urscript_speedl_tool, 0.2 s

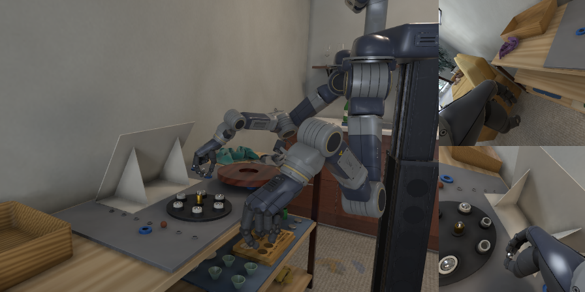R -53 356 1195, 0 100 0, -100 0 3, 13, tips 15 32 124, 23 59 125, 7 61 125, -10 43 57, -22 41 52. L 91 317 602, 0 100 1, 93 -1 38, 25, tips 14 -26 125, 23 -67 126, 7 -67 126, -9 -40 66, -21 -39 59. Base. Camera 455, 0 20 98, 100 -1 0

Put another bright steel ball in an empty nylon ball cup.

speedl(in_tool([0.179, 0.029, 0.047, 0.00, 0.00, 0.00]), a=5) # right
rq_move(254) # right
set_thumb([0.000, 0.012, -0.001]) # right
set_index([0.000, 0.000, 0.000]) # right
set_middle([0.000, 0.000, 0.000]) # right
set_ring([0.000, -0.001, -0.006]) # right
set_little([-0.005, 0.004, -0.002]) # right
speedl(in_tool([-0.001, -0.001, 0.001, 0.00, 0.00, 0.00]), a=5) # left
rq_move(188) # left
set_thumb([0.000, 0.000, 0.000]) # left
set_index([0.000, 0.000, 0.000]) # left
set_middle([0.000, 0.000, 0.000]) # left
set_ring([0.000, 0.000, 0.000]) # left
set_little([0.000, 0.000, 0.000]) # left
set_base([0.000, 0.000, 0.00])
